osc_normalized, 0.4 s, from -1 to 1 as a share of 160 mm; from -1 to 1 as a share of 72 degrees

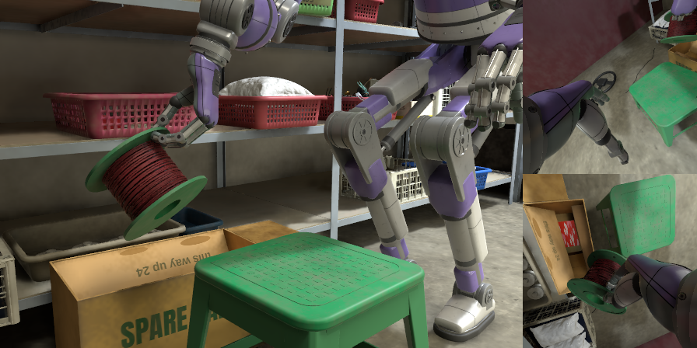R 612 -120 447, 65 -55 -53, -23 52 -82, 0, tips 15 41 124, 21 55 125, 4 56 125, -12 56 121. L 356 299 483, 0 0 -100, -100 0 0, 96, tips 15 12 123, 21 -106 124, 4 -106 125, -13 -107 122. Camera 961 581 519, -61 -77 -18, -78 62 0

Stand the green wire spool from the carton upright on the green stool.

[-0.081, 0.370, 0.138, -0.052, 0.017, 0.218, 1.00, 0.000, 0.000, 0.000, 0.000, 0.000, 0.000, 0.000, 0.000, 0.000, 0.000, 0.000, 0.000, 0.000, 0.000, 0.000, 0.000, 0.000, 0.000, -1.00, 0.000, 0.000, 0.000, 0.000, 0.000, 0.000, 0.000, 0.000, 0.000, 0.000, 0.000, 0.000]
